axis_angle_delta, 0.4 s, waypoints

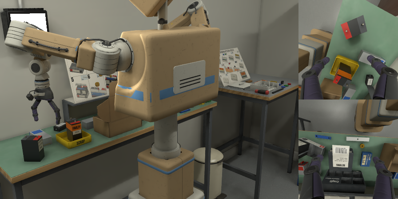R 341 -376 177, 0 0 -100, 0 100 0, 126, tips 0 -74 146, 0 74 147. L 406 325 156, 0 -1 -100, 92 38 0, 99, tips 0 58 146, 0 -57 146. Base. Camera -784 882 602, 68 -68 -28, -71 -70 -2

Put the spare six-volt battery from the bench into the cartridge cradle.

right position: 0.0 0.1 0.0
left position: -1.3 8.0 -0.7; rotation: 0.00 0.02 1.00 17.8; gripper: 9.9; thumb: 0.0 0.0 0.0; index: 0.0 0.0 0.0
base: 0.0 0.0 0.0
